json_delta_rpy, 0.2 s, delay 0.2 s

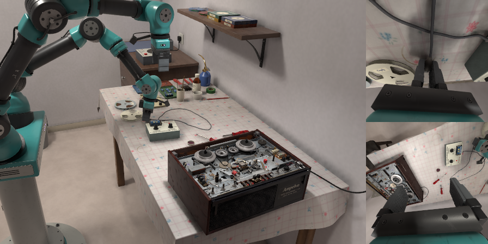R 662 -224 429, 0 0 -100, 0 100 0, 94. L 655 111 30, -22 -5 -97, -17 -98 8, 14. Camera 390 -1438 825, 26 85 -46, 96 -28 2

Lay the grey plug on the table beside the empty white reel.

{"left": {"position": {"x": -0.6, "y": 0.2, "z": -0.8}, "grip": 0.31}}
